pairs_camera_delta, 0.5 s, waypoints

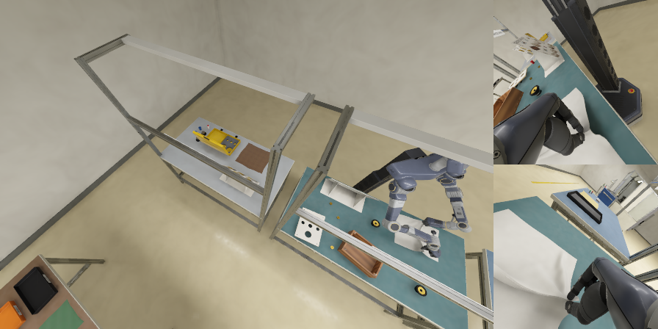R 1520 728 1394, 2 52 86, 84 45 -30, 3, tips 14 22 124, 20 34 119, 6 45 63, -10 43 56, -22 42 51. L 1620 535 1507, 3 51 86, 84 45 -30, 0, tips 14 -29 124, 19 -41 122, 6 -45 63, -10 -43 56, -22 -42 51. Base. Camera 2501, -3 -52 -86

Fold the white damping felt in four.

R: position x=-36 y=-44 z=-29 grip=-3 thumb thumb_x=+3 thumb_y=+16 thumb_z=-4 index index_x=+1 index_y=-5 index_z=-3 middle middle_x=+0 middle_y=+0 middle_z=+0 ring ring_x=+0 ring_y=+0 ring_z=+0 little little_x=+1 little_y=-1 little_z=+0 | L: position x=-35 y=-43 z=-30 thumb thumb_x=+3 thumb_y=-19 thumb_z=-6 index index_x=+2 index_y=+13 index_z=-7 middle middle_x=+0 middle_y=+0 middle_z=+0 ring ring_x=+0 ring_y=+0 ring_z=+0 little little_x=+0 little_y=+0 little_z=+0 | base forward=+0 left=+0 turn_left=+0.0
